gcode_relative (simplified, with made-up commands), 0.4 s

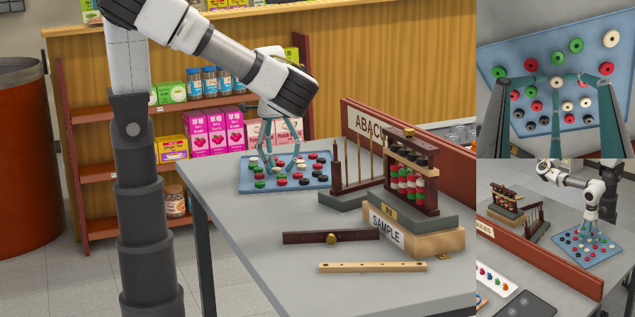R 384 147 869, 0 0 -100, 82 57 0, 43, tips 0 -28 199, 24 14 200, -24 14 200. Base. Camera -76 -1769 1468, 18 95 -28, 98 -20 -8

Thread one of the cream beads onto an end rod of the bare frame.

G91 G1 X0.0 Y0.1 Z0.3 A0.0 B0.0 C0.0 S43.2
